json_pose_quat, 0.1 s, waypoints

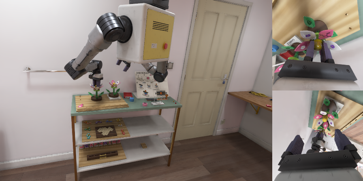R 407 -225 1024, 38 26 -88, -92 7 -38, 94. L 489 -18 873, 0 0 -100, 96 28 0, 22. Base. Camera -567 759 1280, 59 -74 -32, -76 -64 8
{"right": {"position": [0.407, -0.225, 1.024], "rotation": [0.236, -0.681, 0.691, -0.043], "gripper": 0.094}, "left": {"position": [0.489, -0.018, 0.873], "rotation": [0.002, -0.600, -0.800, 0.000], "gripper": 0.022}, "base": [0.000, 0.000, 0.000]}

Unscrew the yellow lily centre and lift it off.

{"right": {"position": [0.408, -0.226, 1.025], "rotation": [0.233, -0.682, 0.692, -0.041]}, "left": {"position": [0.489, -0.018, 0.871], "rotation": [0.002, -0.604, -0.797, -0.001], "gripper": 0.000}, "base": [0.000, 0.001, 0.000]}
